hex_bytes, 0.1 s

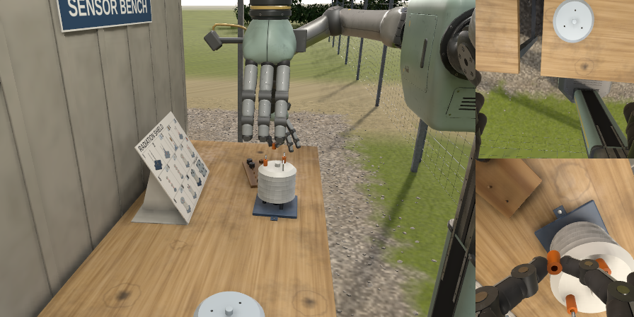R 129 452 1263, 2 100 -2, 83 -3 -56, 7, tips 0 -14 144, 23 82 144, 0 11 146, -23 77 145. L 47 163 581, 0 100 0, 15 0 99, 126, tips 0 76 145, 23 -74 147, 0 -74 147, -23 -74 147. Base. Camera 660, 0 38 93, 100 0 0

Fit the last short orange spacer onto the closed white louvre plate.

71A8C87B57F88067BEFFF800800800800800800800800800800800800800800800800800800000800800800800800800800800800800800800800800800
